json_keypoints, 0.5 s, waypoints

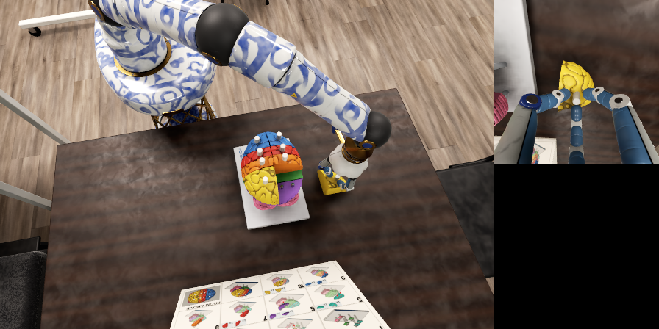R 509 430 822, 1 1 -100, 52 85 1, 23, tips 0 -20 146, 17 10 146, -17 10 146. Base. Camera 709 138 1566, -38 8 -92, 27 96 -3
{"arm": {"points": [508.8, 429.1, 942.4, 498.2, 411.5, 822.2, 520.7, 448.7, 822.6], "thumb": [0.0, -19.7, 146.2], "index": [17.1, 9.7, 146.5], "middle": [-17.3, 9.7, 146.5]}, "base": [0.0, 0.0, 0.000]}

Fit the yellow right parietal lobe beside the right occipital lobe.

{"arm": {"points": [508.9, 429.0, 938.8, 500.4, 414.9, 818.6, 518.8, 445.1, 819.0], "thumb": [0.0, -15.7, 146.2], "index": [13.1, 7.7, 146.5], "middle": [-13.3, 7.7, 146.5]}, "base": [0.0, -0.2, 0.000]}
